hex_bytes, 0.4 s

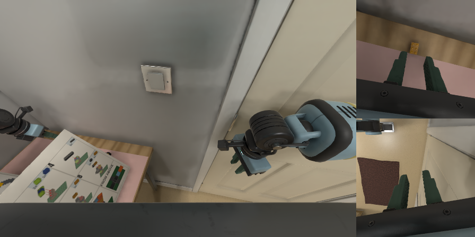R 206 439 171, -1 100 0, -17 0 99, 24. L -639 529 359, 5 94 33, 99 0 -14, 30. Base. Head 0 48. Camera 591, 0 74 67, 100 0 0

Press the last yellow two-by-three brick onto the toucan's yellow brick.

800800800800800800C6F80F7EF98C8057FC7F0BA28048007FF800800
